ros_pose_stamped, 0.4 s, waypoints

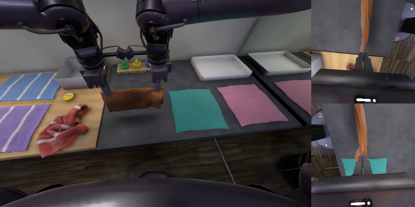R 459 -5 174, 0 0 -100, 99 14 0, 2. L 433 186 175, 0 0 -100, -99 -14 0, 2. Base. Head 0 52. Camera 130 1 494, 61 0 -79, 0 -100 0
right_pose: {position: {x: 0.4594, y: -0.0048, z: 0.1741}, orientation: {x: -0.656, y: -0.755, z: 0.000, w: 0.001}}
right_gripper: {position: 0.0022}
left_pose: {position: {x: 0.4335, y: 0.1864, z: 0.1753}, orientation: {x: -0.755, y: 0.656, z: 0.000, w: 0.001}}
left_gripper: {position: 0.0021}
base: {forward: 0.0000, left: 0.0000, turn_left: 0.000}
head: {pan: 0.001, tilt: 0.909}

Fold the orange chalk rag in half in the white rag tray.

right_pose: {position: {x: 0.4594, y: -0.0049, z: 0.1739}, orientation: {x: -0.658, y: -0.753, z: 0.000, w: -0.002}}
right_gripper: {position: 0.0000}
left_pose: {position: {x: 0.4335, y: 0.1865, z: 0.1750}, orientation: {x: -0.756, y: 0.655, z: -0.001, w: 0.002}}
left_gripper: {position: 0.0000}
base: {forward: 0.0006, left: -0.0001, turn_left: 0.000}
head: {pan: -0.001, tilt: 0.908}
